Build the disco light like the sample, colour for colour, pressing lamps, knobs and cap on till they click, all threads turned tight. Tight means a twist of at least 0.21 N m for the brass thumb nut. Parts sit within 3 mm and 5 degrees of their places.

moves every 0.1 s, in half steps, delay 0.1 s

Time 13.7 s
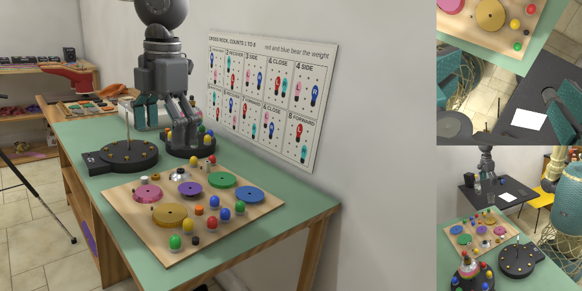C523 R473556377499600500571500430112e364449372

hold
R500494500
R500482500e500482500
R500466500e502464500
R498452500e500454500
R498446500e496456498
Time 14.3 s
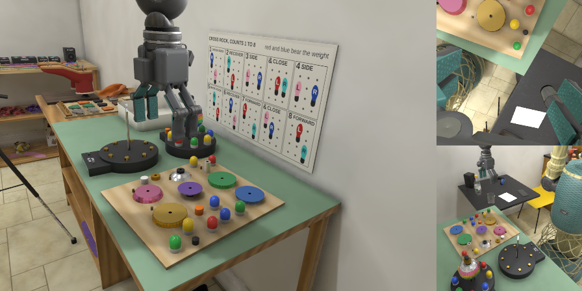C523 R473548377499600500571500430112e364443372

R500448500e496458498
R500458500e500460500
R500462500e502460500
R500460502e500460500
R498460502e500460500
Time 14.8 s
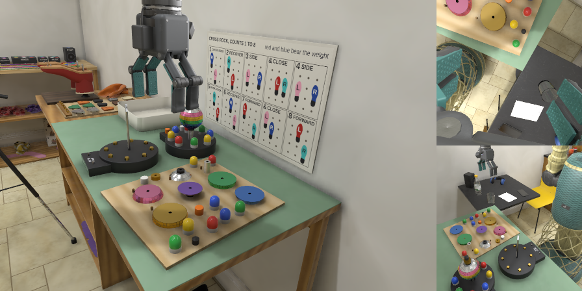C523 R473538377499600500571500430112e364432372

R498472500e504460502
Re506474502
R500498500
hold
hold
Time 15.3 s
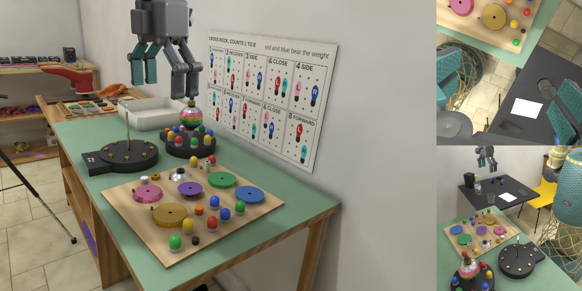C523 R473534377499600500571500430112e364427372

hold
hold
R500502504
R497506512498500502500e506500498
R497512524496500504500e514498495
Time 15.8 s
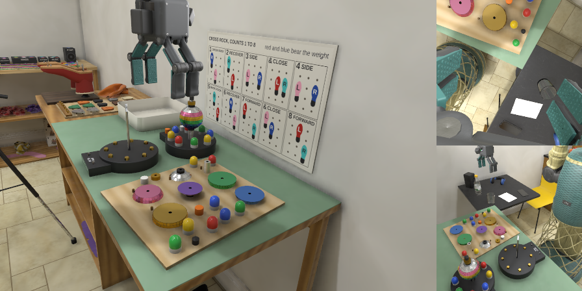C523 R473535378499600499571500430112e365427372

R494520536496500506500e520498491
R492528546496500506500e527498489
R487532557494500506500e531498486
R482532569494500506500e537498482
R478532579494498506500e541500478
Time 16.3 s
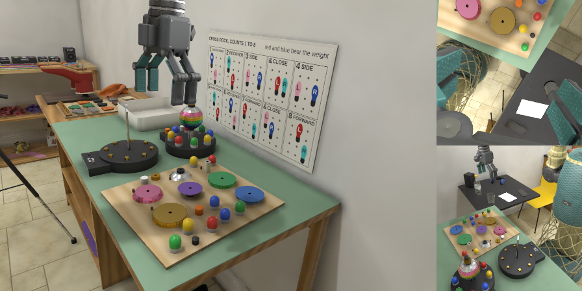C523 R470543394493600493571500430112e372426369

R472530585494498506500e545500476
R467528590494498504500e549502475
R461524596e552502471
R457518600500500500500e552502469
R453508598500500498500e552504469
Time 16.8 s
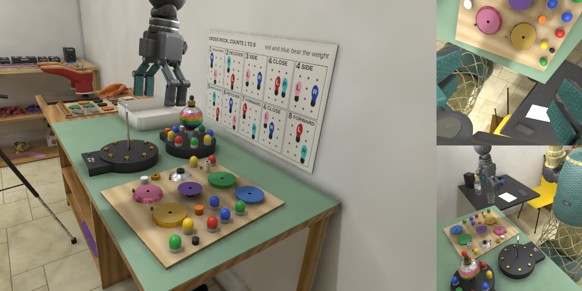C523 R460549419492599488572497431112e385427364

R449500595502498496500e550506467
R447494593506500496500e548506466
R447486587508500496500e546506468
R448482579510500495500e544506470
R450478570510502495500e540506470
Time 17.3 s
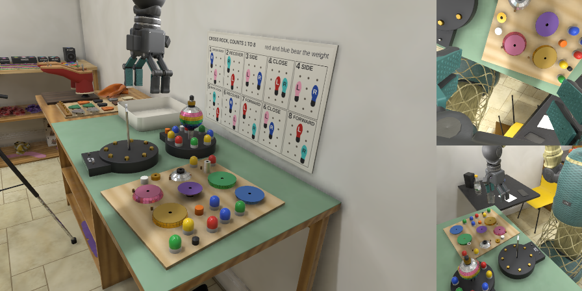C523 R447547442498600492572496431112e396429357

R457474560510502497500e535506474
R463474550510502499500e529508477
R470480538510502499500e523506481
R479486525e517504487
R487490515504500500500e513502491
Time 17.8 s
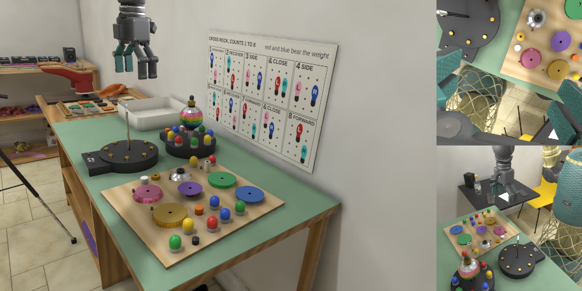C523 R439541452500600499571499429112e402430352

hold
hold
hold
hold
R516518509
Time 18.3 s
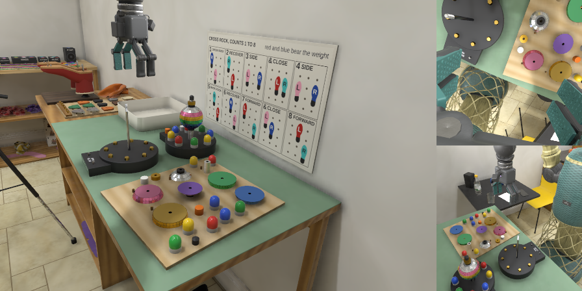C523 R439541453500600500571500429112e403430352

R535538518
R555558525
R565568529500498500489
R566574532502494498500
R568574532502494498471
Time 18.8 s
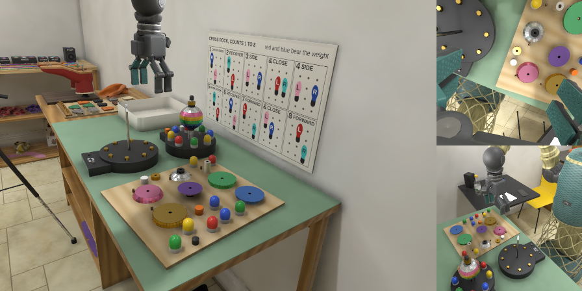C523 R455558460500600500573500431098e415438363

R568574532500494500500e564548547
R570574532500494500474e564552545
R570574532502492498500e560554545
R568572532502492498474e554556545
R568572532500494498500e554558545
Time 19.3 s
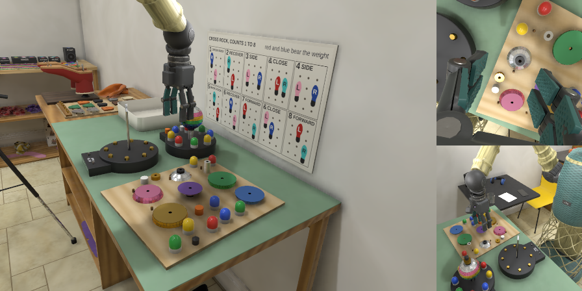C523 R473578469499600500577500436045e431452376

R568574532500494498500
R568574532502494498500
R566574532502494498500
R565576529502494498500
R557576527500492498500
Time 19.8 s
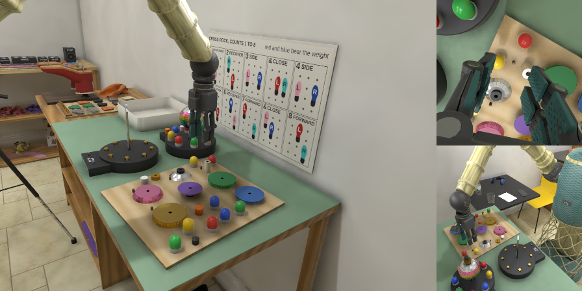C523 R491598477499600500580500440045e445470388

R543562520
R527542513502496498500
R512518505
hold
hold
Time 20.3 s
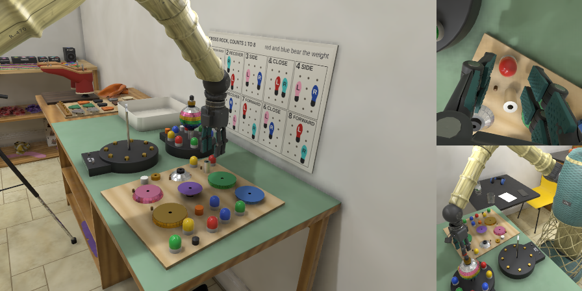C523 R496606479500600500582500443045e450479392

hold
hold
hold
R500520506
R499540510
R500548508
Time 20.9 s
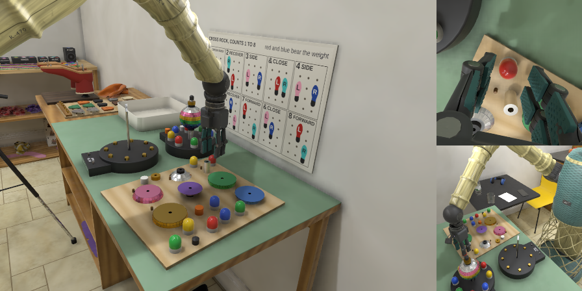C523 R496610480500600500582500443045e450481394

R500538502e512524509
R498524498500500500500
R498514498
R500506502
hold
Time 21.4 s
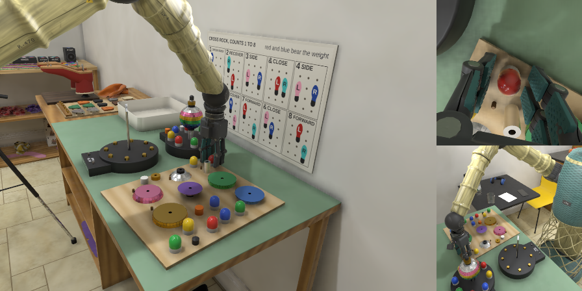C523 R496617480500600500582500443045e452485396

hold
R500498500500500500460
R500500500500500500460
R500500500500500500460
R498500500500500500471
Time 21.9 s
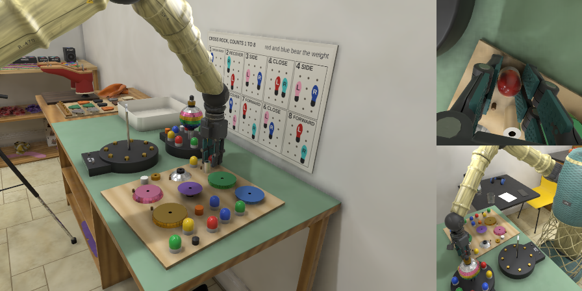C523 R496617480500600500582500443024e452485396

R498494500
R496472502
R490444503
R467426510
R445426515
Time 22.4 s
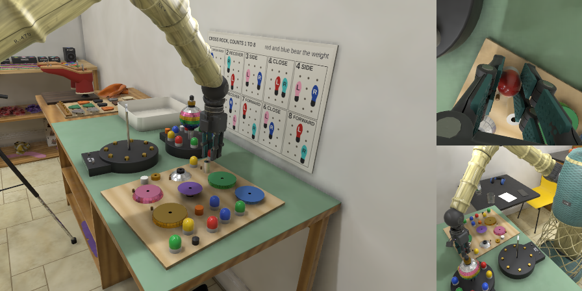C523 R493607481500600501582500443024e449479394

R421444522
R405466525e453458512
R393484516e451460513
R388492506e449460509
R388492490
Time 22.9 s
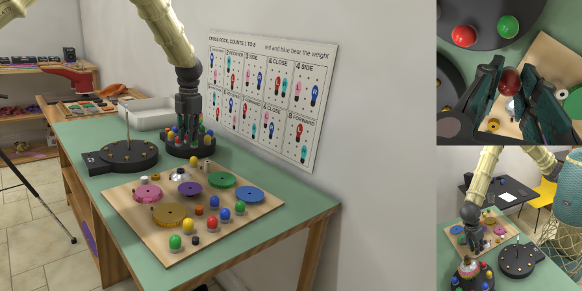C523 R465598485501600500582500443024e435466397

R391494476
R396504465
R406512459
R430514466
R455512480
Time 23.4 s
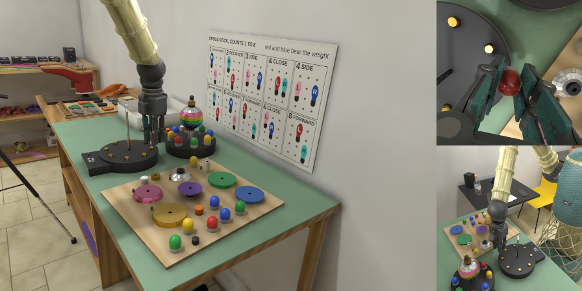C523 R442599477501600500582500443024e422456396

R478508491
hold
hold
hold
R496512494
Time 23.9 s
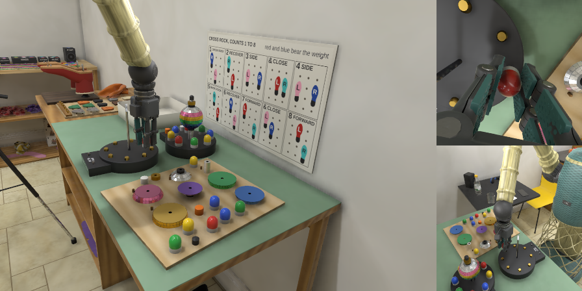C523 R440600476500600500582500443024e421455396

R491522489
R491524489e506506506
R492520492
R496518494
R498516498
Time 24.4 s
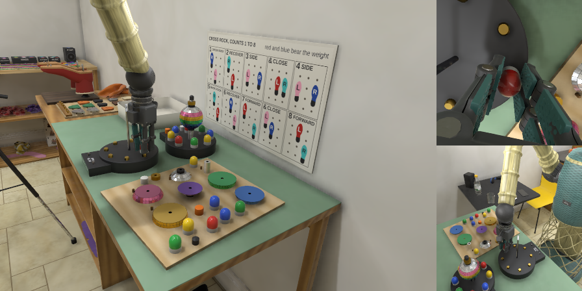C523 R438606474500600500582500443024e422457398

R500516500
R500516500
R500516500
R500516500
R500522500
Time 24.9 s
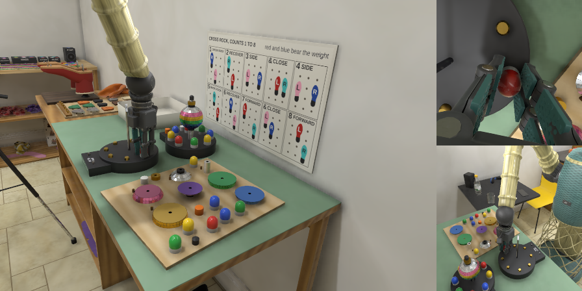C523 R438609474500600500582500443024e422458400

R500528500
hold
hold
hold
R500510500
R500496500
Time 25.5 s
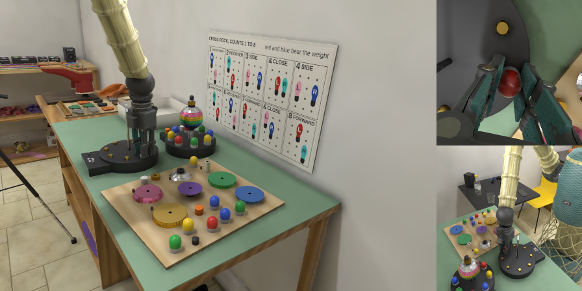C523 R438609474500600500582500443024e422458400

R500494500
hold
hold
R500494502500500500518
hold
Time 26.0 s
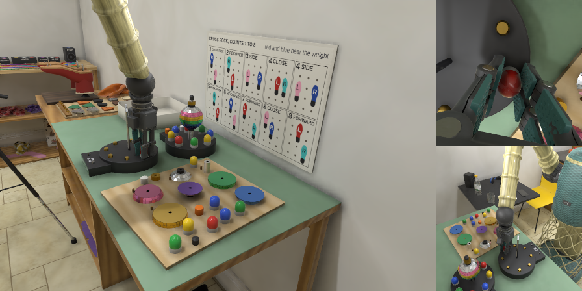C523 R438609474500600500582500443025e422458400

hold
hold
R500486498
R500458498
R506428492
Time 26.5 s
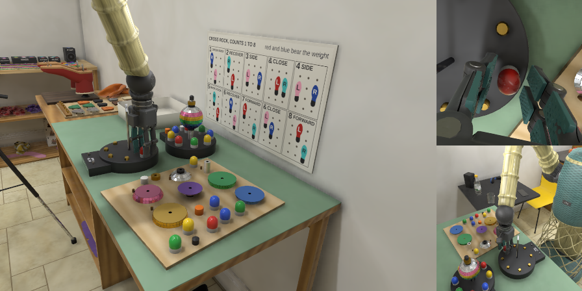C523 R438603474500600500582500443042e421456397

R519412483
R538420468e512468427
R559444453e528480425
R575472442e538492432
R584496434e543502440
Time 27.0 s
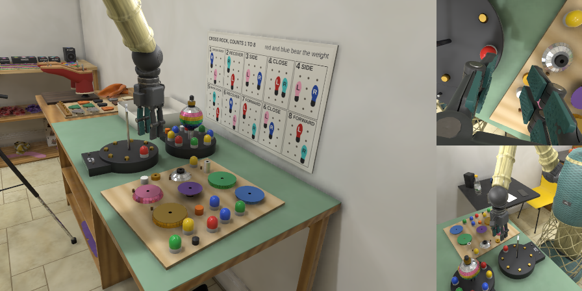C523 R450587464500600501582500443042e425449379

R586512430e545510446
R588518430e547514450
R586518430500500500503e545516450
R586520430500500498503e545518450
R586520430
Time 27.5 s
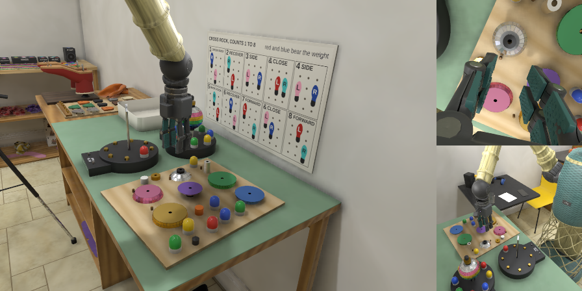C523 R473592445500600501582501443045e438453364

R588520430
R588520430498500500500
R586520428
R586520428e541528450
R586520430e541532448
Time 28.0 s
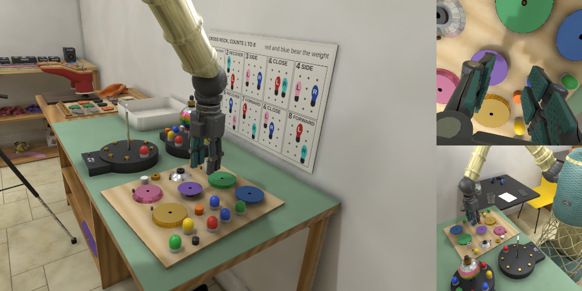C523 R496597426499600500582501443045e449459350

R586524432e538534454
R582532434e536536462
R567532445e532534472
R548526462e523526481
R525516479e512514493
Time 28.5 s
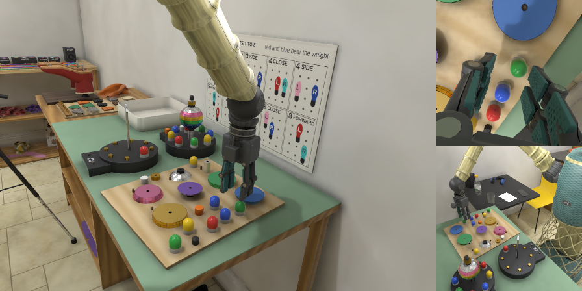C523 R517605410499600500582501443045e458469340

R508506492e504504498
Re500500502
hold
hold
hold
hold
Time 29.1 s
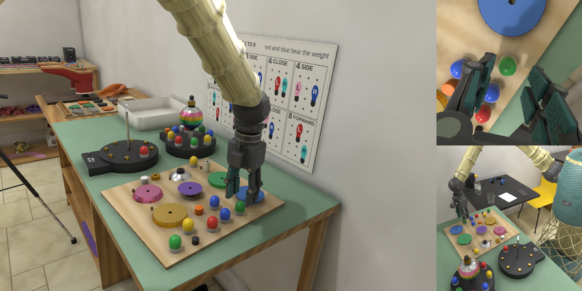C523 R517606409500600500582500443045e459469339

R498498502
hold
R498498502
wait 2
R498520504
R498542508
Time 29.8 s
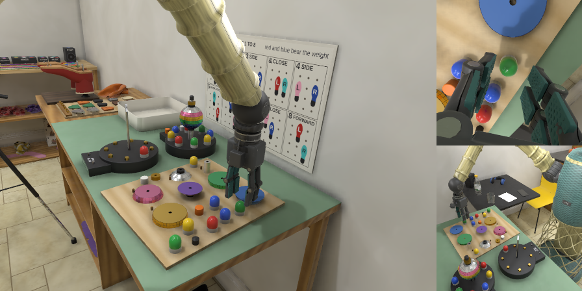C523 R516608410500600500582500443045e459470340

R500550508
R500540504
R498526500
R498514500
hold
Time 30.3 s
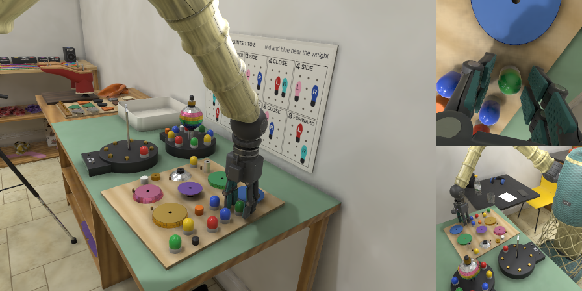C523 R517616411500600500582500443045e462474345

hold
R498498500500500500460
R498498500500500500460
R498500500500500498460
R500500500500500498475
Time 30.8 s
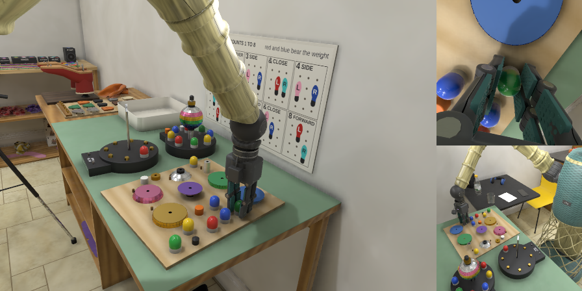C523 R517616411500600500582500443024e462474345

R498496500
R496472504
R491444510e483476483
R475426527
R458426544
